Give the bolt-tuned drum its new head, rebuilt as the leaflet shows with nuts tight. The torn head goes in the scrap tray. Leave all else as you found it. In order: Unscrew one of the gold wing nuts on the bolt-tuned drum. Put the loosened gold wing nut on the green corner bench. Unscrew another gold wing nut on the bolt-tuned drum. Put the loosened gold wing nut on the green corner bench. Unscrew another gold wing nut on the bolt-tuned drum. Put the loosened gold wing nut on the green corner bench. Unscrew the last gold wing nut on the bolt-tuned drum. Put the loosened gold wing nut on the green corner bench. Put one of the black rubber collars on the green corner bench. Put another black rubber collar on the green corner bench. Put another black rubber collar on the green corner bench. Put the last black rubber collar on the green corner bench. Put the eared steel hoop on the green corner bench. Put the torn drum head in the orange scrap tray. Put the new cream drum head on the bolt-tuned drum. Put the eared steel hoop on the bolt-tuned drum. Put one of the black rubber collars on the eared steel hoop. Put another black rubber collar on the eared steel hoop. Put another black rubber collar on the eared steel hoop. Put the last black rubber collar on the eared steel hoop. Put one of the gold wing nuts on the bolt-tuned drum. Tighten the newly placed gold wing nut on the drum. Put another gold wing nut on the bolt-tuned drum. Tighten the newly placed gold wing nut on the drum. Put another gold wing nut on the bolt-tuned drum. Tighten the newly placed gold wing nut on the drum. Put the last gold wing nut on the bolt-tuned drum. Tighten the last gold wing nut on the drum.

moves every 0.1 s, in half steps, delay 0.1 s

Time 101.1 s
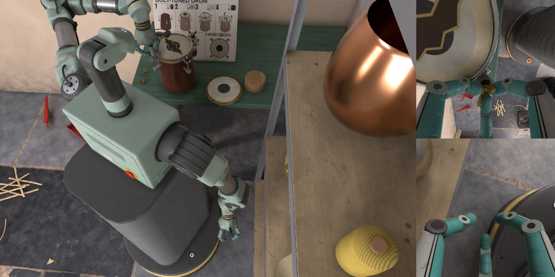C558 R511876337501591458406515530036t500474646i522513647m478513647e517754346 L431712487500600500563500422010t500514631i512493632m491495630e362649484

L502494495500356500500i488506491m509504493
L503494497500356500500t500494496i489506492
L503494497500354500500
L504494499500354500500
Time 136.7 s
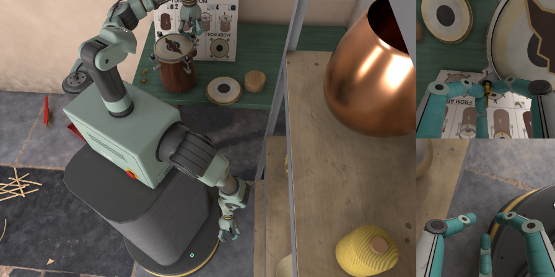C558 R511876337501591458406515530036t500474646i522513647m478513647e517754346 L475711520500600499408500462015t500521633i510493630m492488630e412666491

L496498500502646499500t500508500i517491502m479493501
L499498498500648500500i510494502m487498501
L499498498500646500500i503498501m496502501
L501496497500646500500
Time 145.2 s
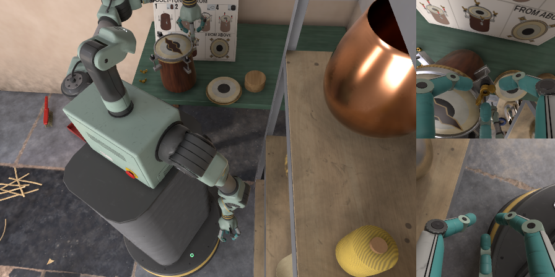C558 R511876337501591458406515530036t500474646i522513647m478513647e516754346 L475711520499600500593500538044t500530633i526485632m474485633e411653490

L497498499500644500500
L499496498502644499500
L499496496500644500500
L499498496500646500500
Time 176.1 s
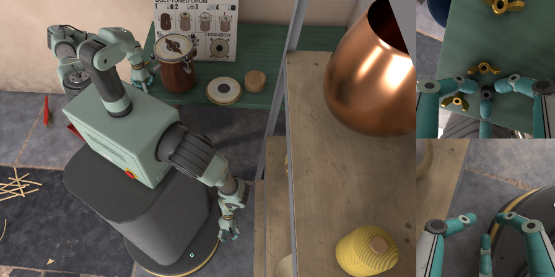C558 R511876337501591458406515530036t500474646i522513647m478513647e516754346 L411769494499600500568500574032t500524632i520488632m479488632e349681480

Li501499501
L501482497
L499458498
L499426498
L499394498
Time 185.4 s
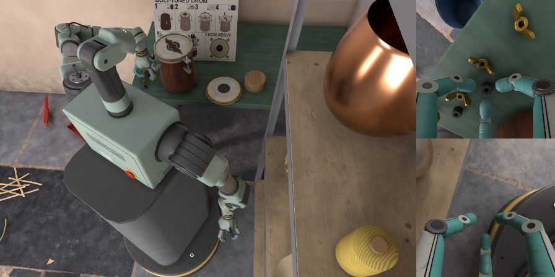C558 R511876337501591458406515530036t500474646i522513647m478513647e517754346 L414764513500600500539500592034t500525632i521487633m479487632e354679483

L499366498
L501362497
L502360495
L505360492
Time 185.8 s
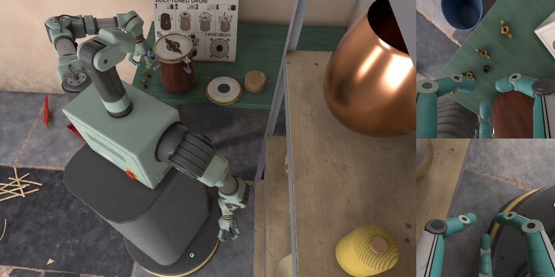C558 R511876337502591458406515530036t500474646i522513647m478513647e517754346 L413741513500600500539500592034t500525632i521487633m479487632e351670482

L510362486500498500500
L515364477500492500500
L528372460498476501500e519446506
L541386442498458501500e529446509
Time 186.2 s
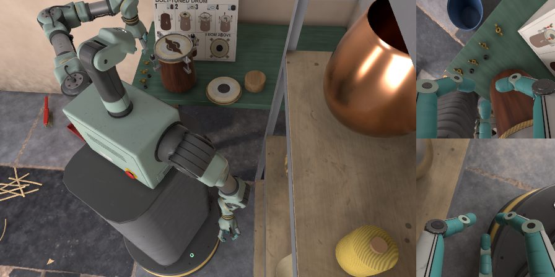C558 R511876337502591458406515530036t500474646i522513647m478513647e517754346 L415718511500600501536499593034t500525632i521487633m479487632e351660482

L558424419498446501500
L567462405500442500500
L568494402498448501500
L561510416500454500500
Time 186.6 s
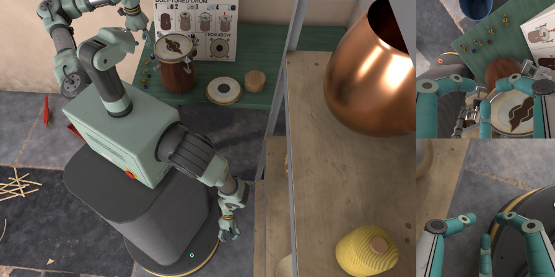C558 R511876337501591458406515530036t500474646i522513647m478513647e516754346 L425705497500600500506500600034t500525632i521487633m479487632e358656484

L541524442498468501500
L522532468500482500500
L508524486
L500512494499498498500
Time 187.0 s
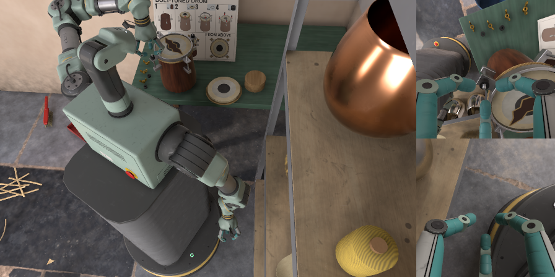C558 R511876337501591458406515530036t500474646i522513647m478513647e516754346 L432710488500600500488500599034t500525632i521487633m479487632e363659487

hold
hold
hold
L501506497t500496500i496502500m503502500
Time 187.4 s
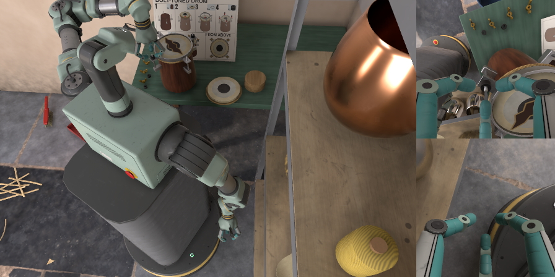C558 R511876337501591458406515530036t500474646i522513647m478513647e516754346 L432711487500600500487500599034t500525632i521487633m479487632e362660487

L502514495499500503500t500492500i493504500m507504500
L500520496t500498499i497502498m503502498
L500520496t500499500i498502500m502501500
L499512498t500498500i496503500m504502500
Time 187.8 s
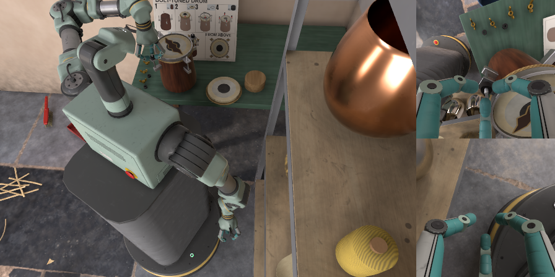C558 R511876337501591458406515530036t500474646i522513647m478513647e516754346 L432714487499600499487501599024t500520632i517490632m483490632e363661487

Lt500497501i497502501m503502501
Lt500496500i496502500m504502500
Lt500496500m502502500
L501490497t500499499i497502498m502502499
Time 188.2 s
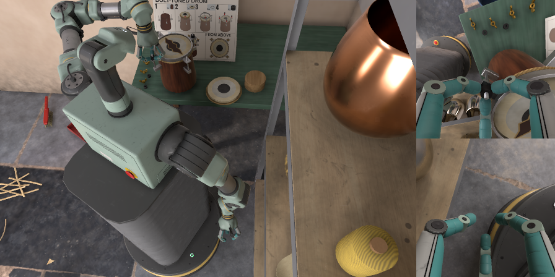C558 R511876337501591458406515530036t500474646i522513647m478513647e516754346 L432715487499600499487501599017t500517632i514492633m486492632e363662487

L501484497t500497498i495503497m505503497
L501474497t500497497i494504496m506503496
L499470498t500496498i494503497
L499466498m505503497
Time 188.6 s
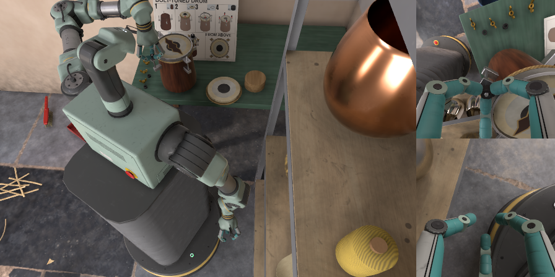C558 R511876337501591458406515530036t500474646i522513647m478513647e516754346 L432713487499600499487501599013t500516631i512494632m488493631e363660487

L499470498
L501480497
hold
hold
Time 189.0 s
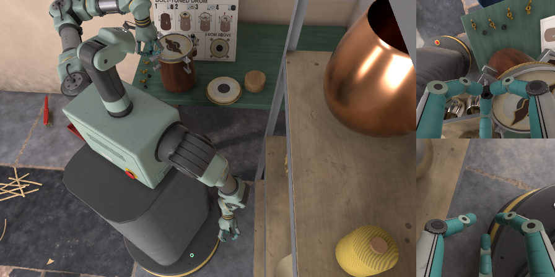C558 R511876337501591458406515530036t500474646i522513647m478513647e516754346 L432708487499600499487501599013t500516632i512493632m488493631e363658487

hold
L490488519502504499500
L479482542502508499500
L466478576502514499500
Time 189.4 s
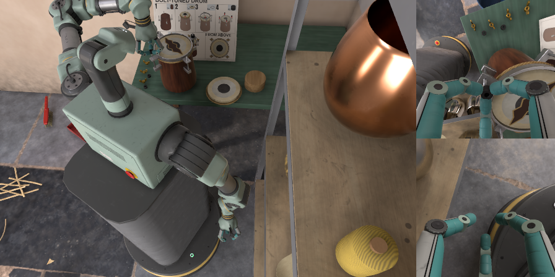C558 R511876337501591458406515530036t500474646i522513647m478513647e516754346 L431707490500600500489500599013t500516632i512493632m488493631e362657486

L457484599500518500500
L452490613500522500500
L450500619500522500500
L452524613502522499500
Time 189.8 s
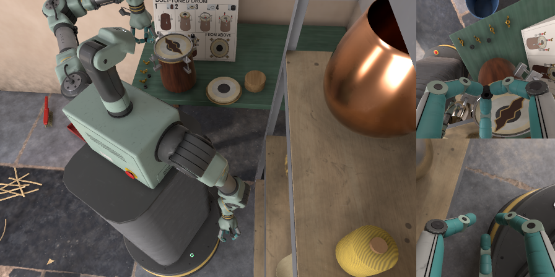C558 R511876337501591458406515530036t500474646i522513647m478513647e516754346 L423705509500600499501501600013t500516632i512493632m488493631e358656485

L456552601502522499500
L466586581503522501500
L475608560503522501500
L484622538503522501500
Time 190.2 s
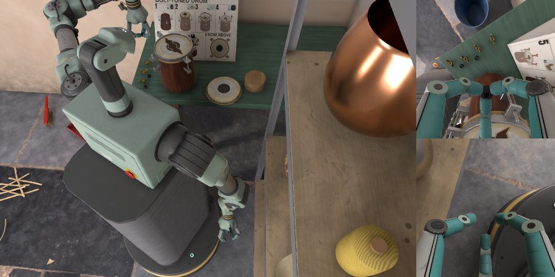C558 R511876337501591458406515530036t500474646i522513647m478513647e516754346 L416718525500600499514501599013t500516632i512493632m488493631e359661485

L491628522502522499500
L495630510502522499500
L499630503502522499500
L499630498502520499500
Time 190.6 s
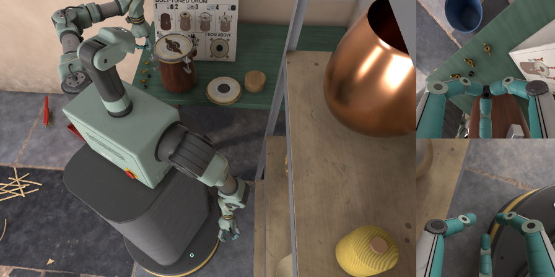C558 R511876337501591458406515530036t500474646i522513647m478513647e516754346 L415741529499600499527501596013t500516632i512493632m488493631e360671486

L500624496502520499500
L500612496502516499500
L501594497502512499500
L499570498502508499500
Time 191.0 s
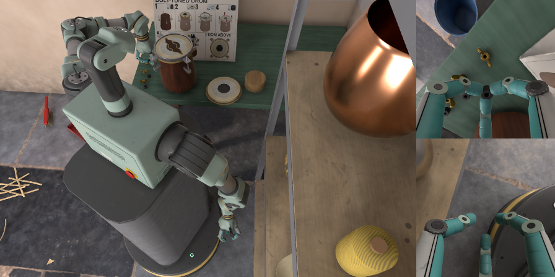C558 R511876337501591458406515530036t500474646i522513647m478513647e516754346 L415762528499600500537501593013t500516632i512493632m488493631e363681486

L499550498
L501526497
hold
hold
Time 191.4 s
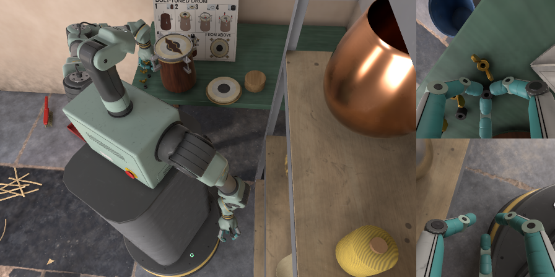C558 R511876337501591458406515530036t500474646i522513647m478513647e516754346 L415769528500600500539500592013t500516632i512493632m488493631e365685486

hold
Lt500498499i498502499m503502499
Lt500499500i499500500m501500500
Lt500502500i501499500m499499500
L499496496t500503500i502498500m498499500
Lt500504500i503498500m496498500
Lt500508500i509495500m492496500
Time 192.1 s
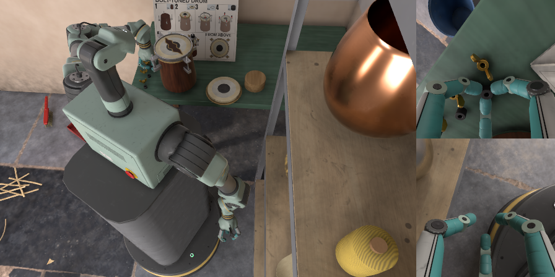C558 R511876337501591458406515530036t500474646i522513647m478513647e516754346 L415769528500600500539500592017t500518632i513492632m486492632e364685486

Lt500506500m493496500
hold
hold
hold
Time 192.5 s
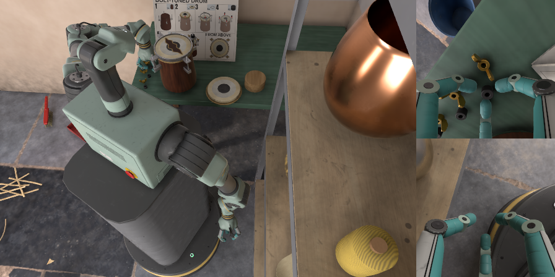C558 R511876337501591458406515530036t500474646i522513647m478513647e516754346 L415769528500600500539500592033t500525632i521488632m479488632e364685486

L501482497
L501458497500502500500
L502424499500506500500
L501394497500512500500
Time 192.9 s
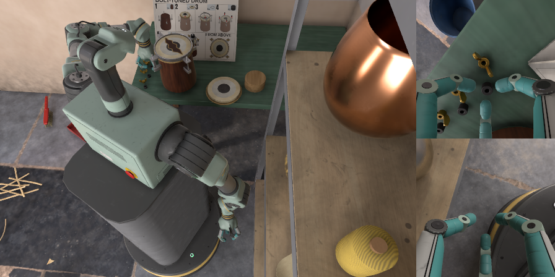C558 R511876337501591458406515530036t500474646i522513647m478513647e516754346 L415764528500600500540500592034t500525632i522488632m479488632e363682486

L501372497500516500500
L499362498500518500500e488428502
L503358497500518500500
L509360497500518500500
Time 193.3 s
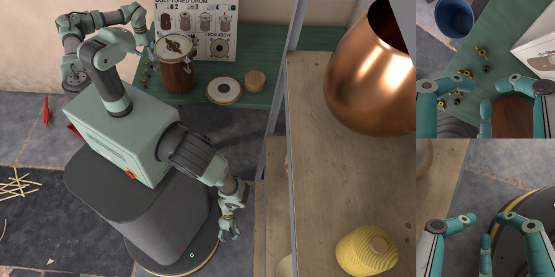C558 R511876337502591458406515530036t500474646i522513647m478513647e516754346 L415741529500600501549499587034t500525632i522488632m479488632e360670486

L521362494498518501500
L535366491498520501500
L553374489498520501500
L575386485500520500500
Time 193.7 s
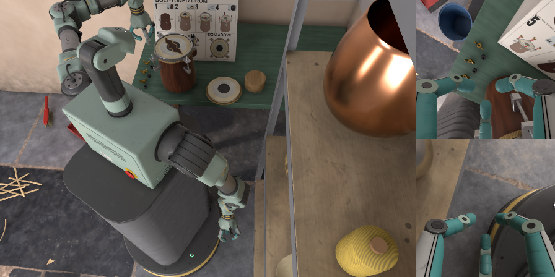C558 R511876337502591458406515530036t500474646i522513647m478513647e516754346 L420718528500600500559500581034t500525632i522488632m479488632e363659487

L598410483500518500500
L616436481500518500500
L628462478500518500500
L635482478500520500500
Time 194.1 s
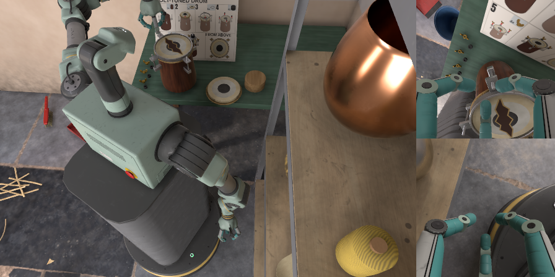C558 R511876337501591458406515530036t500474646i522513647m478513647e516754346 L439705525500600500567500574034t500525632i522488632m479488632e378651490

L637494477500520500500
L637502477500520500500
L628504476502518499500
L614510479502516499500
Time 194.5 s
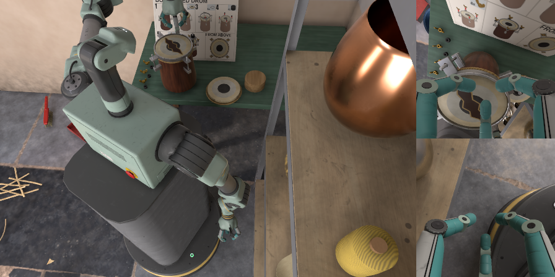C558 R511876337501591458406515530036t500474646i522513647m478513647e516754346 L463705522500600499576501565034t500525632i522488632m479488632e400650491

L586516483502512499500
L552526490
L521528494500504500500
hold
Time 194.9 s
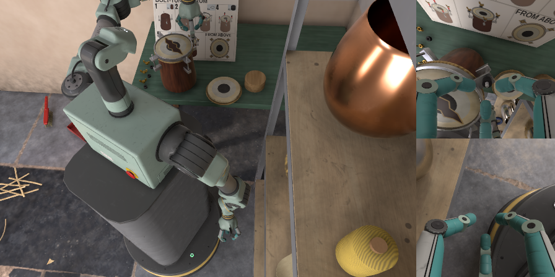C558 R511876337501591458406515530036t500474646i522513647m478513647e516754346 L475710520499600500579501561034t500525632i522488632m479488632e411653490

L497506499
hold
hold
hold
L497506499t500494500i493504500m507504500
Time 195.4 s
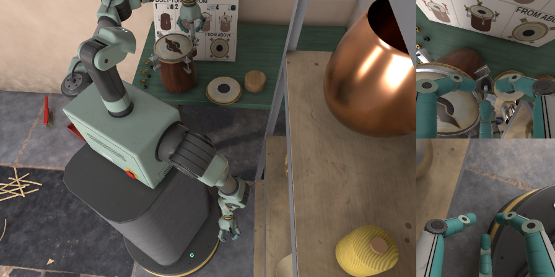C558 R511876337501591458406515530036t500474646i522513647m478513647e516754346 L475711520500600500580501561034t500525632i522488632m479488632e411653490

L497514497501500497500i491505500m509505500
L497522497i494503500m504502500
L497520497t500497500i496502500m504502500
L499512498500500500500i498501500
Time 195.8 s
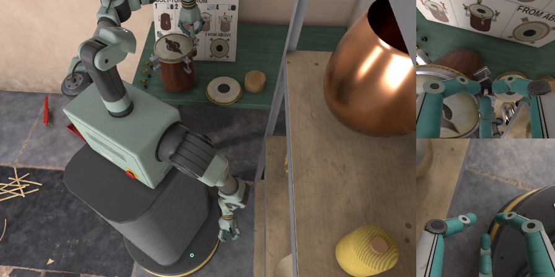C558 R511876337501591458406515530036t500474646i522513647m478513647e516754346 L474714520501600500580500561019t500519632i515491632m485491632e410656491

L499504498t500497500
Lt500499500i500501500m500500501
Lt500499499i497502498m503502498
L499492496t500497498i494503496m506503496
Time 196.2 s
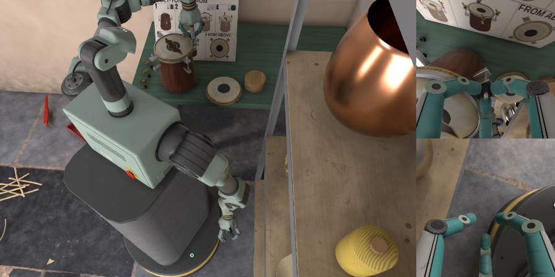C558 R511876337501591458406515530036t500474646i522513647m478513647e516754346 L475715520500600500580500561016t500517632i513492632m487492633e410656491

L499484498
L499474498i495503498m505502498
L499468498m504502498
L499466498t500497499
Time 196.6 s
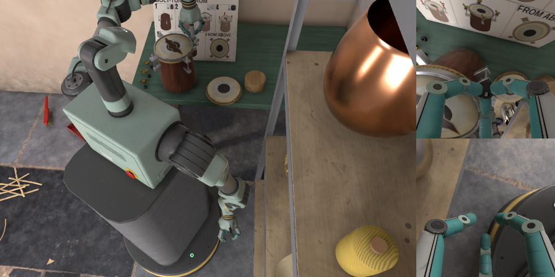C558 R511876337501591458406515530036t500474646i522513647m478513647e516754346 L475712520500600500580500560013t500516632i512493632m488493632e410654490

L499468498
Lt500497498i495503497m505503497
hold
L497496497
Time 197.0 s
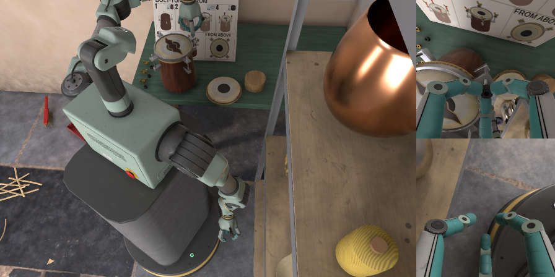C558 R511876337501591458406515530036t500474646i522513647m478513647e516754346 L475708520500600500580500561013t500516632i512493632m488494632e411652490

hold
hold
hold
hold
L479490506500496500500
